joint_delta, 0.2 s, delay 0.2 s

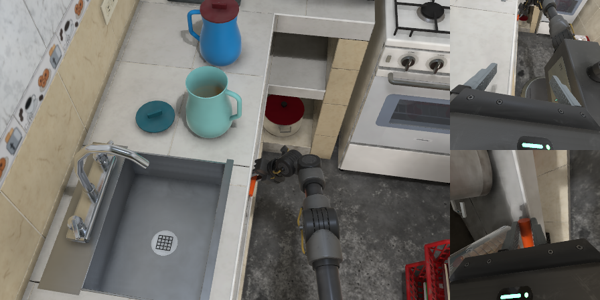R joints 128 75 136 35 48 34 53, 355 -917 16, 56 -15 -82, -83 1 -57, 25. L joints 115 37 -44 119 -65 41 -64, 323 61 433, -7 -81 -58, -99 13 -7, 110. Torso joints 294. Camera 299 -89 1482, 10 -53 -84, -99 -16 -2

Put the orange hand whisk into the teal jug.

R507499491499504500504475
